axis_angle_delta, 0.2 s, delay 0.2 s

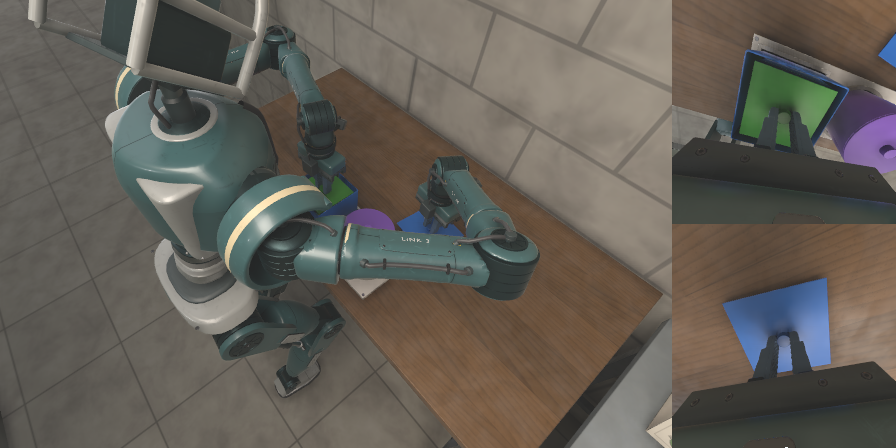R 446 -231 25, 0 0 -100, -13 -99 0, 17. L 265 -16 126, 0 0 -100, 11 -99 0, 17. Base. Camera -61 -502 811, 34 45 -83, 78 -62 -2

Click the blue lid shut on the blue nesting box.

right position: 0.0 0.0 -0.1; gripper: 1.2
left position: 0.1 0.0 -0.4; gripper: 2.7
base: 0.0 0.0 0.0
